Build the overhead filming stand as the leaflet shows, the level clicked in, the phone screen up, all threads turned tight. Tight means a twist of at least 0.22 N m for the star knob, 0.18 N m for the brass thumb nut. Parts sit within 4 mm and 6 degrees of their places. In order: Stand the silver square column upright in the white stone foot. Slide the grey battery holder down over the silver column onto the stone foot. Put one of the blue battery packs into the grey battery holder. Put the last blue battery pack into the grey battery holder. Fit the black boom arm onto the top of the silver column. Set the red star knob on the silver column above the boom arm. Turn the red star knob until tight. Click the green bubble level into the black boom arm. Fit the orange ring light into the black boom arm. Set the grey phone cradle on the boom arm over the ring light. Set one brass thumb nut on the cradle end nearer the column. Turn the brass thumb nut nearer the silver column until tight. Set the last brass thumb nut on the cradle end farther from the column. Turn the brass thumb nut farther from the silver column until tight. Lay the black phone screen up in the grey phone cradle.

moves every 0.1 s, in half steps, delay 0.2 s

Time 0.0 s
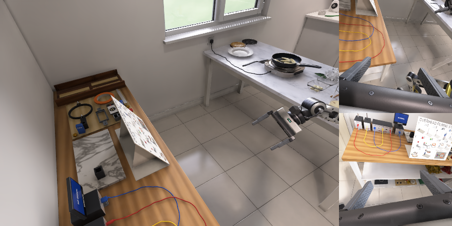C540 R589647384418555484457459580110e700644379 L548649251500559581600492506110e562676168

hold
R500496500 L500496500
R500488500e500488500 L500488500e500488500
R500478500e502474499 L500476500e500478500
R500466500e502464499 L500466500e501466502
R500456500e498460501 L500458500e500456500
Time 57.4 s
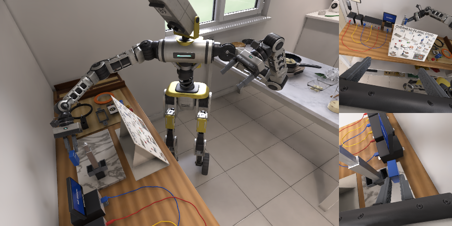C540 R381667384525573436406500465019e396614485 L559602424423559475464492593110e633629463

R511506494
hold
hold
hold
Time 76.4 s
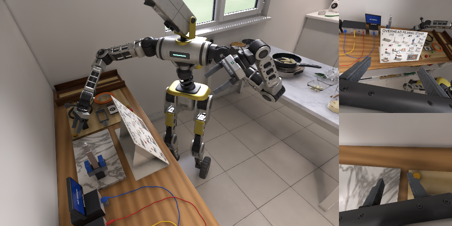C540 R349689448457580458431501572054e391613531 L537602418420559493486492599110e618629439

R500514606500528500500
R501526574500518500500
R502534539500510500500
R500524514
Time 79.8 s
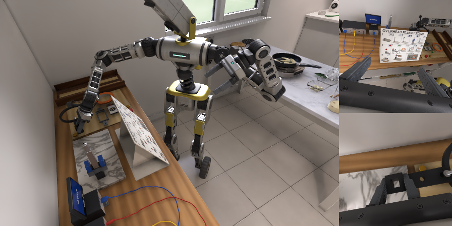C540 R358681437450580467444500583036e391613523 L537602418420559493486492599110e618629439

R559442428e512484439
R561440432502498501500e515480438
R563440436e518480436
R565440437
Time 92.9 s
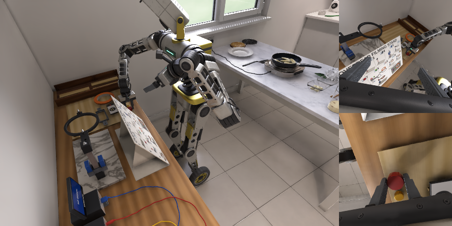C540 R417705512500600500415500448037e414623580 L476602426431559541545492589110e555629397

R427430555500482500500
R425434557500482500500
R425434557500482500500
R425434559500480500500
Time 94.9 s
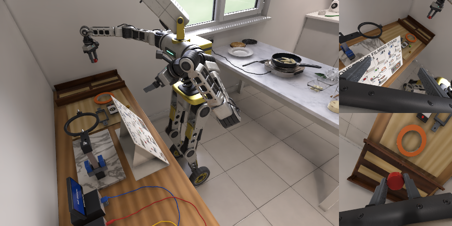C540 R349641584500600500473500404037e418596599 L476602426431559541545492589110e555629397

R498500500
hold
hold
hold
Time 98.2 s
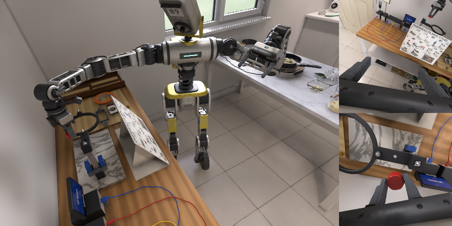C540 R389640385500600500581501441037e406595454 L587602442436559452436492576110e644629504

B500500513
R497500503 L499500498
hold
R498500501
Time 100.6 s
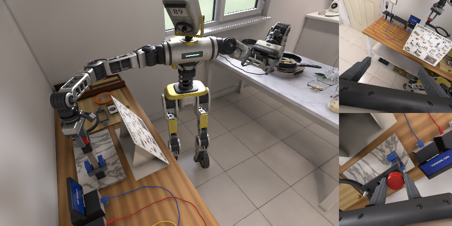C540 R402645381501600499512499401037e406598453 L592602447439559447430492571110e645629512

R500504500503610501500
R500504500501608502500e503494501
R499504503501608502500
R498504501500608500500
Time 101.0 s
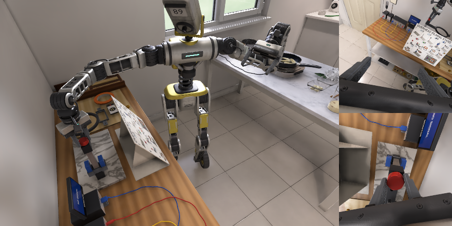C540 R402645381500600500431500427037e406599452 L592602447439559447430492571110e645629512

R498504501502608499500
R498504501503608501500
R500504500503608501500
R500504500503608501500
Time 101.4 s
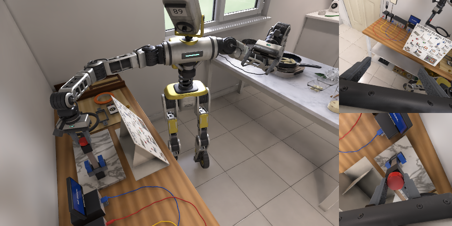C540 R402645381501600499400501497037e406598453 L592602447439559447430492571110e645629512

R500504500503608501500
R498504501503608501500
R498504501503608501500
R499504503503608501500
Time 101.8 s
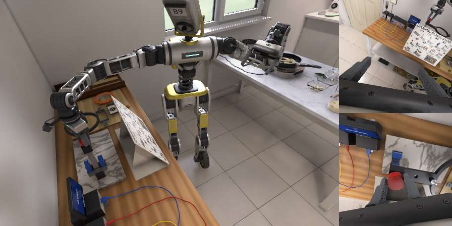C540 R402645381501600499427501569037e406599453 L592602447439559447430492571110e645629512

R499504503503608501500e502496499
R498504501503608501500
R498504501503608501500
R501504502504608500500
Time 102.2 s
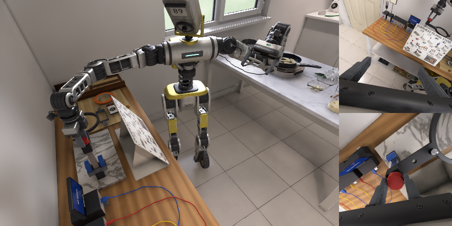C540 R402645381501600499487501599037e405599453 L592602447439559447430492571110e645629512

R501504502504608500500
R500504500502608499500
R500504500502608499500
R500504500502600499500
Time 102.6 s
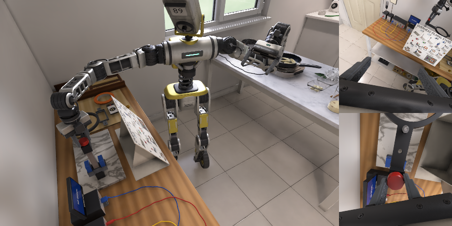C540 R402645381500600499569501572037e406599453 L592602447439559447431492571110e645629512

R500504500502564499500
hold
hold
hold
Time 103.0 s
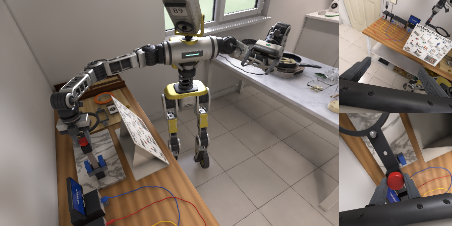C540 R402645381500600499597500524037e406599452 L592602447439559447430492571110e645629512

R500504500502500499510
hold
R500502500
hold
R500498500500474500500
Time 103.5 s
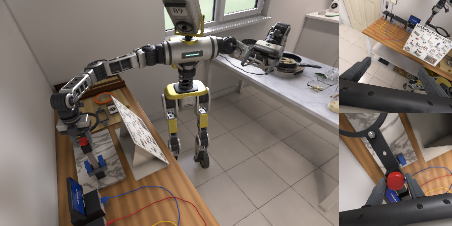C540 R402646381500600500597500522047e406599452 L592602447439559447430492571110e645629512

R500498500500430500500e499492503 Le502500499
R500500500500398500500
R500498500500388500500
R500500500500386500500
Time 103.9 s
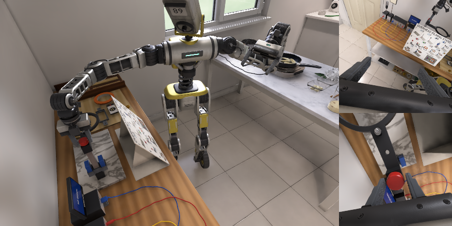C540 R402646381500600500590500544047e406599452 L592602447439559447430492571110e645629512

R500500500500386500500
R500500500500386500500
R500500500500386500500
R500502500500386500500
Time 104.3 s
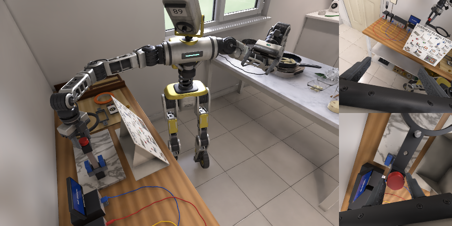C540 R402645381500600500528500596047e406599452 L592602447439559447430492571110e645629512

R500500500500386500500
R500500500500386500500
R500500500500388500500
R500500500499388498500
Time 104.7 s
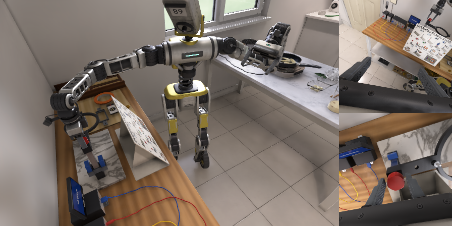C540 R402645381500600500448500585047e406599452 L592602447439559447430492571110e645629512

R500500500499386498500e499492503 Le501500502
R500500500500386500500
R500500500498386501500
R500500500500386500500
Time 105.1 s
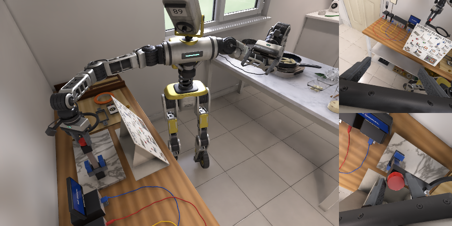C540 R402646381500600500402500519047e406598452 L592602447439559447430492571110e645629512

R498500501500386500500
R500500500500386500500
R500500500500386500500
R500500500500386500500
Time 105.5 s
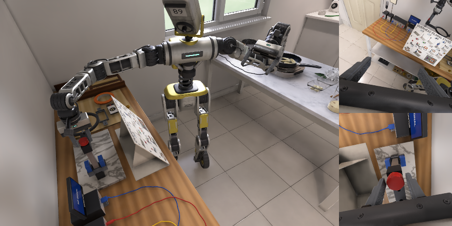C540 R402645381500600500420500440047e406598452 L592602447439559447430492571110e645629512

R500500500500386500500
R500500500500386500500
R500500500500386500500
R500500500500386500500
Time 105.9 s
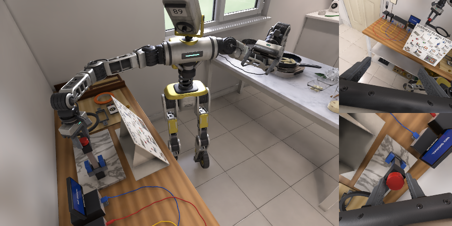C540 R402645381500600500490500400047e406599452 L592602447439559447430492571110e645629512

R500500500500388500500e502494499
R500500500500388500500
R500500500500386500500
R500500500500410500500
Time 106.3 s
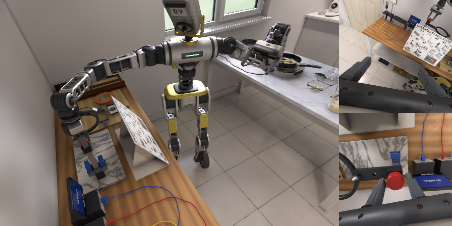C540 R402645381500600500567500426047e406598453 L592602447439559447430492571110e645629512

R500500500500454500500
hold
hold
R500500500500502500492
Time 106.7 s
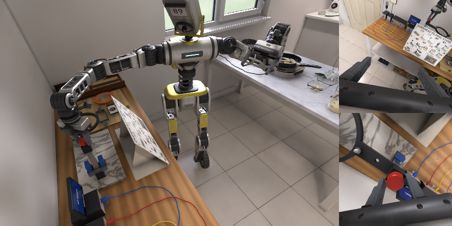C540 R402645381500600500598500478047e406598453 L592602447439559447430492571110e645629512

hold
R500500500500500500492
hold
hold
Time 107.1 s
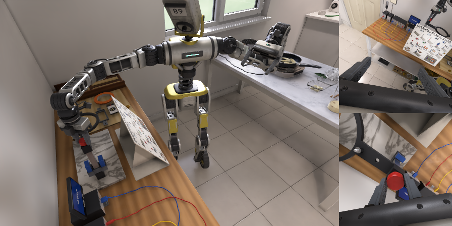C540 R402645381500600500598500478039e406598453 L592602447439559447430492571110e645629512

hold
R500500500500526500492
R500500500500570500500
R500502500500602500500
R500502500500612500500
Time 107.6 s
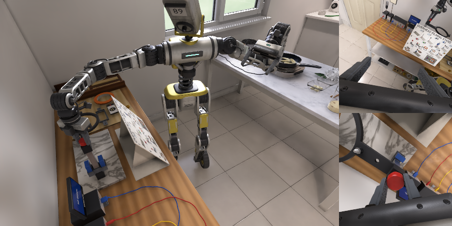C540 R402645381500600500596500471037e406598453 L592602447439559447430492571110e645629512

R500502500501612502500
R500504500501614502500
R500504500501614502500e500494500 Le502500499
R498504501500614500500
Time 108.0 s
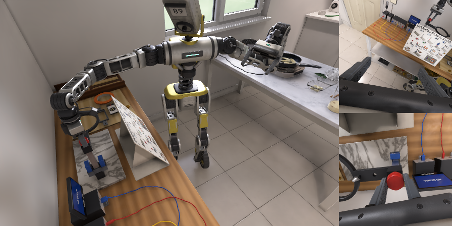C540 R402646381501600500548499413037e406599453 L592602447439559447430492571110e645629512

R497504499500614500500
R497504499503614501500
R500504500503614501500
R500504500501614502500
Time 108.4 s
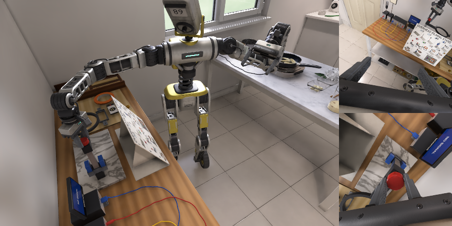C540 R402646381501600499478499402037e406598453 L592602447439559447430492571110e645629512

R498504501501614502500
R498504501500614500500
R498504501501614502500
R498504501501614502500
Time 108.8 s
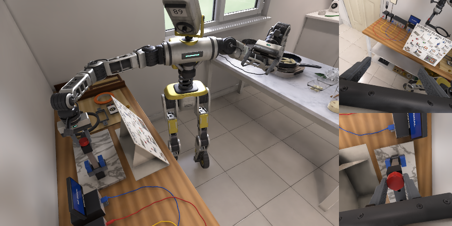C540 R402646381500600500408500460037e406599452 L592602447439559447430492571110e645629512

R498504501503614501500
R498504501503614501500e502496499
R498504501503614501500
R499504503503614501500
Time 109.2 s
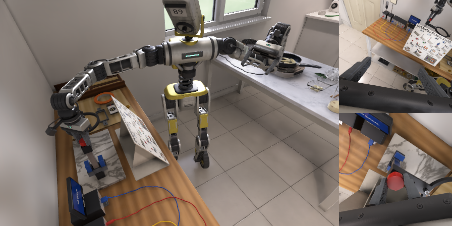C540 R402646381501600499409501541037e406599452 L592602447439559447430492571110e645629512

R499504503503614501500
R499504503503614501500
R499504503503614501500
R499504503503614501500
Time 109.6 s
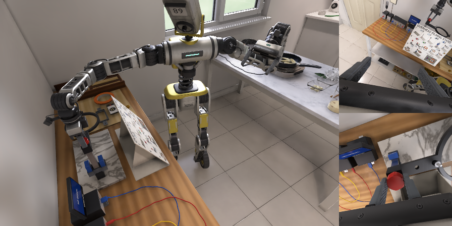C540 R402646381501600499469501595037e406599453 L592602447439559447431492571110e645629512

R498504501504614498500
R498504501504614498500e503494497 Le502500499
R501504502502614499500
R501504502502614499500
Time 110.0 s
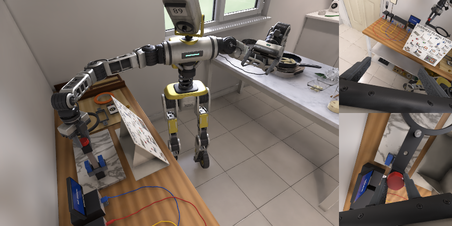C540 R402646381500600499540501592037e406599453 L592602447439559447430492571110e645629512

R500504500502590499500
R500504500502546499500
hold
hold
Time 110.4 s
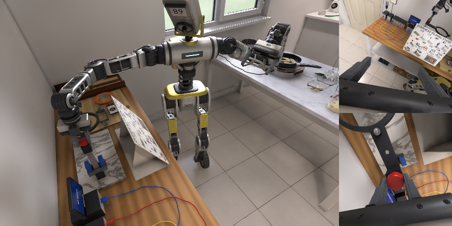C540 R402646381500600499596500528037e406599453 L592602447439559447430492571110e645629512

R500500500502500499510
R500498500502492499500
R500498500500452500500
R500498500500410500500
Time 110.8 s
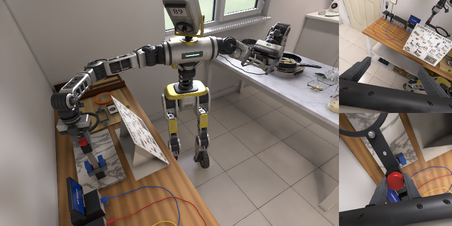C540 R402646381500600499598500522045e406599453 L592602447439559447430492571110e645629512

R500500500500390500500
R500500500500388500500
R500500500500386500500
R500500500500386500500
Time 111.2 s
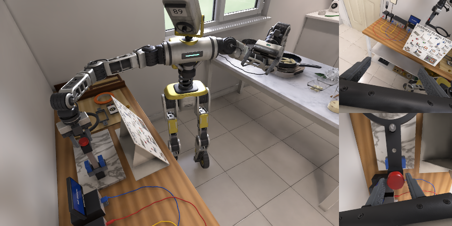C540 R402645381500600500579500561047e406599452 L592602447439559447430492571110e645629512

R500500500500386500500
R500500500500386500500
R500500500500386500500
R500500500498386501500e499492503 Le501500502
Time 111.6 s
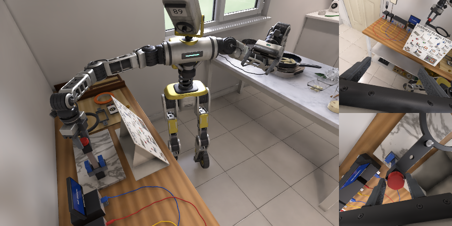C540 R402646381500600500498500600047e406599452 L592602447439559447430492571110e645629512

R500500500498386501500
R500500500500386500500
R500500500500386500500
R500500500500388500500
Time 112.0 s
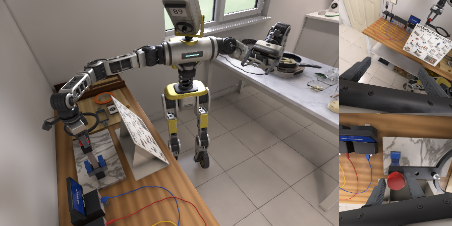C540 R402645381500600500424500565047e406598452 L592602447439559447430492571110e645629512

R498500501500388500500
R500500500500386500500
R500500500500386500500
R500500500500386500500
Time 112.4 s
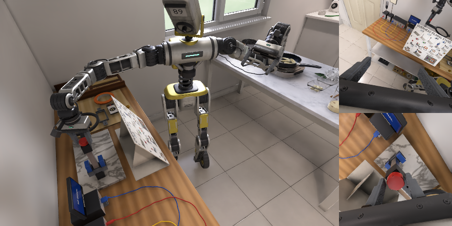C540 R402645381500600500401500489047e406598452 L592602447439559447430492571110e645629512

R500500500500386500500
R500500500500386500500
R500500500500386500500
R500500500500386500500e499494503 Le500502500
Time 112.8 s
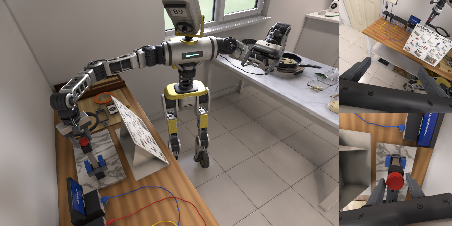C540 R402645381500600500434500425047e406599452 L592602447439559447430492571110e645629512

R500500500500386500500
R500500500500386500500
R500500500500386500500
R500500500500386500500
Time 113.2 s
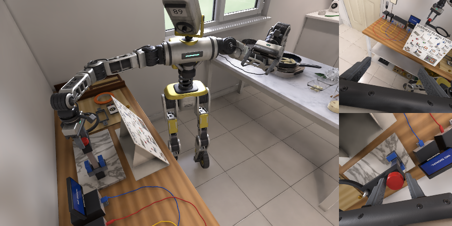C540 R402645381500600500521500402047e406598452 L592602447439559447430492571110e645629512

R500500500500386500500
R500500500500394500500
R500500500500434500500
R500500500500476500500
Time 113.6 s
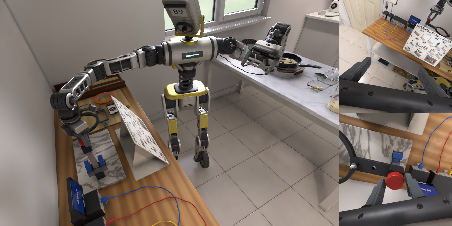C540 R402645381500600500587500450047e406598452 L592602447439559447430492571110e645629512

R500500500500496500500
R500500500500500500492
hold
R500500500500500500492
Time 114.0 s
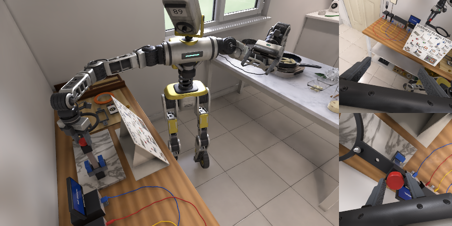C540 R402645381500600500598500478047e406599452 L592602447439559447430492571110e645629512

hold
R500500500500508500500
R500500500500546500500
R500502500500588500492
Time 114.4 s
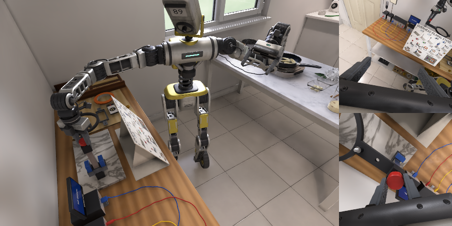C540 R402645381500600500598500478036e406599452 L592602447439559447430492571110e645629512

R500502500500610500500
R500502500500614500500e502496499
R500502500500614500500
R500504500500614500500
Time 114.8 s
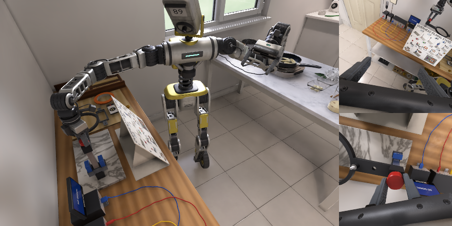C540 R402646381500600500573500431036e406599452 L592602447439559447430492571110e645629512

R500504500501614502500
R499504498501614502500
R499504498501614502500
R498504501500614500500
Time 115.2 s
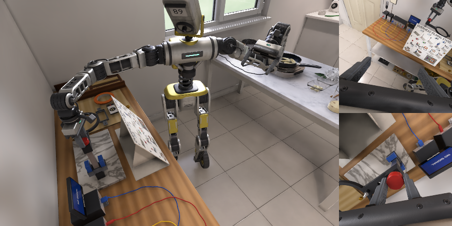C540 R402646381500600500498500400036e406599453 L592602447439559447430492571110e645629512

R498504501500614500500e501496502
R498504501501614502500
R498504501501614502500
R498504501503614501500
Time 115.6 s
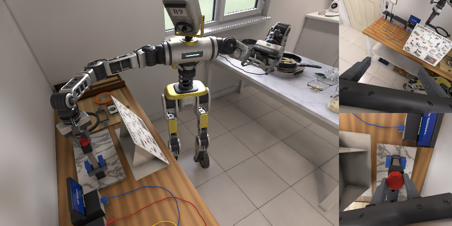C540 R402646381501600499425500434036e406599453 L592602447439559447430492571110e645629512

R498504501503614501500
R498504501503614501500
R498504501503614501500
R498504501503614501500
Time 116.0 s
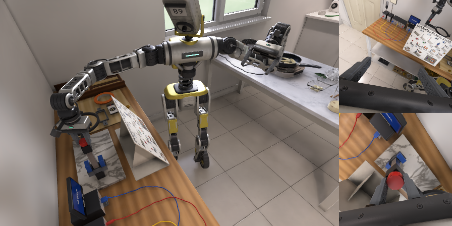C540 R402646381501600499401501511036e406599453 L592602447439559447430492571110e645629512

R498504501503614501500
R499504503503614501500e500494500 Le502500499
R499504503503614501500
R499504503503614501500
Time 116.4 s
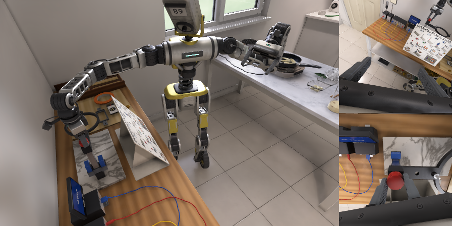C540 R402646380501600499441501581036e406599453 L592602447439559447430492571110e645629512

R498504501504614500500
R499504503504614498500
R499504503502614499500
R499504503502614499500
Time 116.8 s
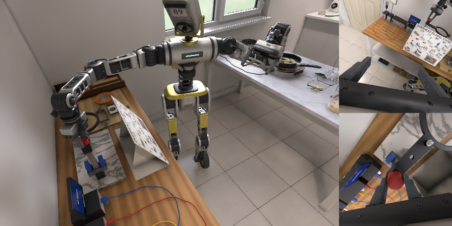C540 R402646380500600499520501598036e406599453 L592602447439559447430492571110e645629512

R501504502504614498500
R501504502504606498500
R501504502502568499500
R501504502502526499500
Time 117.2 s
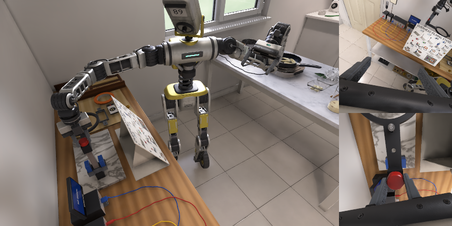C540 R402646381500600499586501551036e405599453 L592602447439559447430492571110e645629512

R500504500
hold
hold
R501500502502498499510
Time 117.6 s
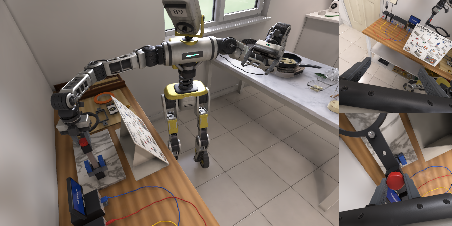C540 R402646381500600499597500522036e406599453 L592602447439559447430492571110e645629512

R501498502502492499500
R500498500502454499500
R500498500500412500500
R500500500500390500500e503492501
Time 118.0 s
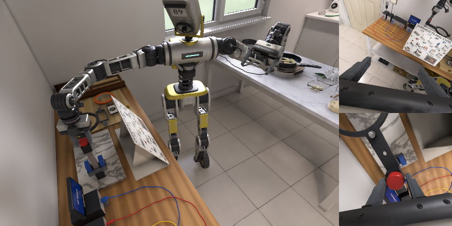C540 R402646381500600500597500524046e406599453 L592602447439559447430492571110e645629512

R500500500500386500500
R500500500500386500500
R500500500500386500500
R500500500500386500500
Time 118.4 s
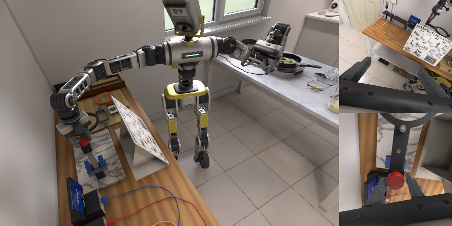C540 R402645381500600500557500582046e406598452 L592602447439559447430492571110e645629512

R500500500500386500500
R500500500500386500500
R500500500500386500500
R500500500498386501500
